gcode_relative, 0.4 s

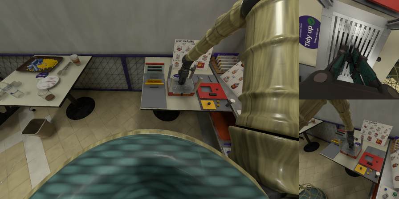R 812 -290 97, 0 -4 -100, -100 1 0, 14. Base. Camera 124 1 767, 58 1 -81, 1 -100 0

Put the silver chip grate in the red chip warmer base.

G91 G1 X-0.1 Y0.7 Z-5.9 A2.3 B0.1 C0.0 S0.0
